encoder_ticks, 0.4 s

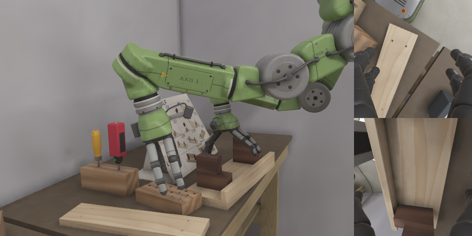R joints -20 -1 14 93 119 155 140, 387 -68 87, -18 2 -98, 98 -8 -18, 126, tips 18 -93 133, 18 94 134, -18 94 134, -18 -94 134. L joints 30 -20 72 51 105 165 15, 375 368 168, -23 -13 -97, -50 87 0, 120, tips 19 68 147, 18 -68 147, -18 -68 147, -18 68 147. Torso joints 823. Base. Camera 22 981 420, 47 -87 -17, -88 -47 -4
1826,2036,2207,3106,3402,3808,3639,126,18,-93,133,18,94,134,-18,94,134,-18,-94,134,2389,1826,2869,2623,3243,3920,2221,120,19,68,147,18,-68,147,-18,-68,147,-18,68,147,823,0,0,2048

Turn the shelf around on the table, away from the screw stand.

1825,2044,2181,3109,3434,3770,3671,126,18,-93,133,18,95,134,-18,94,133,-18,-94,134,2389,1826,2869,2623,3243,3920,2221,120,19,68,147,18,-68,147,-18,-68,147,-18,68,147,823,0,0,2048
